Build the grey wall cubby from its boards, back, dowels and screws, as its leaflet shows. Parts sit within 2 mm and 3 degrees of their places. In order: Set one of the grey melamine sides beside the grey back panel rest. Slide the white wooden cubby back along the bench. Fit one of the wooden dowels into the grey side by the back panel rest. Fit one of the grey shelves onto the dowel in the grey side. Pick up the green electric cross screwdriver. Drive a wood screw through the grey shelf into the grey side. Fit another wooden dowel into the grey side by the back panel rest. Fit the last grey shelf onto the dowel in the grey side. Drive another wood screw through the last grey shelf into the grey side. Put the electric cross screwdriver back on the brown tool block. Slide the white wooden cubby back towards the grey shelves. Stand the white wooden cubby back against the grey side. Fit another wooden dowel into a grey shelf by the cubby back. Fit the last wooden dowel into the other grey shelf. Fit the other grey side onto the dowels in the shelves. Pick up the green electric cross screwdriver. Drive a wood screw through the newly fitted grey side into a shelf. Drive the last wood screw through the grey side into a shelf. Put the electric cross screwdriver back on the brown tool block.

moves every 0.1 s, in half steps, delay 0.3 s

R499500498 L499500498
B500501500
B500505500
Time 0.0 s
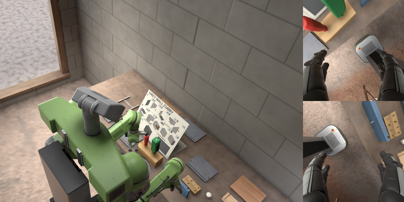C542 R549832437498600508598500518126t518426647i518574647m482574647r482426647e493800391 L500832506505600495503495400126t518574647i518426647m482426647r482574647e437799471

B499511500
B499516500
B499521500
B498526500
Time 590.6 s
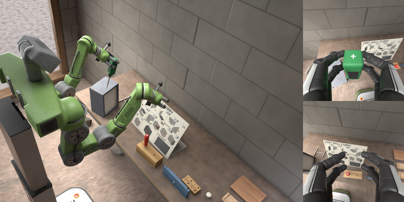C542 R533753530544571555578500437037t518473647i518526647m482527647r482474647e463766467 L459753615561570536551499414035t518525646i518474646m482475645r482525646e393769554

L500496494
Lt500464482m500551466r500451471
hold
hold
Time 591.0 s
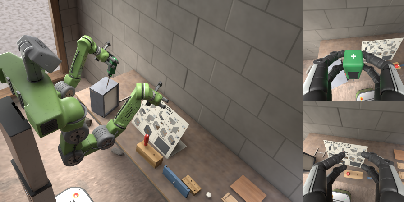C542 R534753529544571555578501437037t518473647i518526647m482527647r482474647e461766468 L460752614561570537551500414035t518525646i518474646m482475645r482525646e391769555

hold
hold
hold
R476516524500494500500 L461498527504512495500
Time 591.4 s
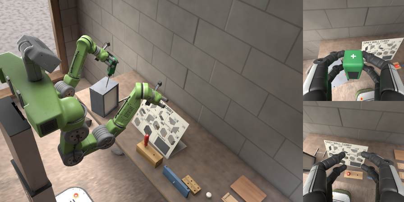C542 R533753530544571555578500437037t518473647i518526647m482527647r482474647e461766468 L458752615561570536552500414035t519525646i518474646m482475645r482526646e391770555

R450530557500486500500 L416500560509524492500
R433536577500484500500 L389500576512532492500
R427540582499482502500 L386498571513538491500e438500547
R425544586499482502500 L404500541510540488500
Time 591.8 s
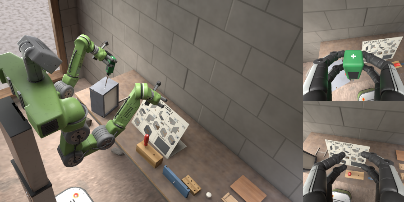C542 R531756534542571557580501440037t518473647i518526647m482527647r482474647e460766469 L454752619565568534546501411035t519525646i518474646m482475645r482526646e389770557

R427546588502480501500 L430506508506538487500
R428546586503480500500 L446520483500536482500
R428552586502478501500 L453534472494534476500
R423552592502478501500 L467538480494524482500
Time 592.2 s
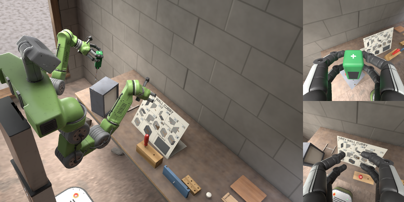C542 R514765553534572561587500451037t518473647i518526647m482527647r482474647e455772473 L432753630578560519520506402035t519525646i518474646m482475645r482526646e375771565

R418552598504478501500 L484534491497512492500
R415554601506476500500 L495522496
R417554602506476500500
R418554601506478500500 L502498494500500500500
